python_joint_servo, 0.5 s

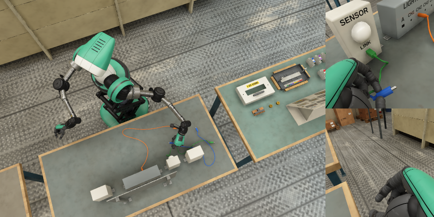R joints 76 3 -83 82 12 -103 153, 596 56 101, 67 22 -71, 35 -94 3, 6, tips 15 32 125, 16 62 125, 6 44 74, -10 40 66, -21 39 59. L joints -49 25 92 79 95 -80 -29, 9 700 40, 28 -30 -91, -73 -68 0, 1, tips 18 -35 106, 19 -57 108, 6 -45 63, -10 -43 56, -22 -41 51. Torso joints 259. Base. Camera 375 984 1948, -25 -26 -93, -71 71 -1
right.servo_j([1.326, 0.054, -1.444, 1.428, 0.216, -1.805, 2.664])
right.gripper.move(0.006)
right.move_thumb(0.015, 0.032, 0.125)
right.move_index(0.016, 0.062, 0.125)
right.move_middle(0.006, 0.044, 0.074)
right.move_ring(-0.010, 0.040, 0.066)
right.move_little(-0.021, 0.039, 0.059)
left.servo_j([-0.860, 0.436, 1.602, 1.375, 1.658, -1.401, -0.498])
left.gripper.move(0.001)
left.move_thumb(0.018, -0.035, 0.106)
left.move_index(0.019, -0.057, 0.108)
left.move_middle(0.006, -0.045, 0.063)
left.move_ring(-0.010, -0.043, 0.056)
left.move_little(-0.022, -0.041, 0.051)
torso.move(0.259)
base.move(0.000, 0.000, 0.000)

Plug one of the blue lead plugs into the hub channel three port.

right.servo_j([1.326, 0.056, -1.444, 1.430, 0.217, -1.804, 2.664])
right.move_index(0.015, 0.062, 0.125)
right.move_middle(0.006, 0.044, 0.073)
left.servo_j([-0.818, 0.368, 1.601, 1.507, 1.634, -1.322, -0.389])
left.gripper.move(0.000)
left.move_thumb(0.018, -0.038, 0.105)
left.move_index(0.019, -0.054, 0.106)
left.move_middle(0.006, -0.045, 0.065)
left.move_ring(-0.010, -0.043, 0.057)
left.move_little(-0.022, -0.041, 0.052)
